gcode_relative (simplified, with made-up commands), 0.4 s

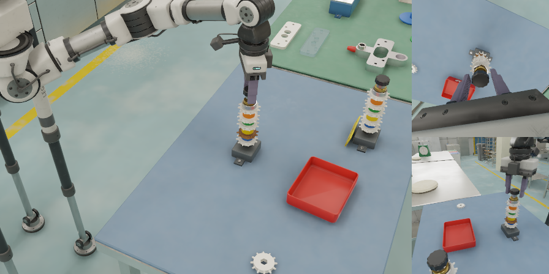R 811 214 204, 0 -1 -100, -56 83 -1, 46. Camera 1188 -714 936, -36 66 -66, 88 47 0

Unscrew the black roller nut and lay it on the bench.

G91 G1 X-0.2 Y0.4 Z0.2 A0.0 B0.0 C-24.2 S5.6
